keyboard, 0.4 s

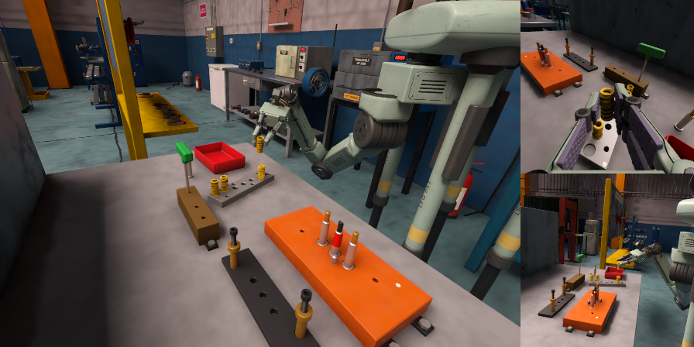R 12 231 675, -32 32 -89, -95 -12 30, 19. Base. Camera 364, 1 45 89, 100 -3 0

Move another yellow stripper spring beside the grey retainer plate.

> d19 f19 w16 k10 e1 l2 x8
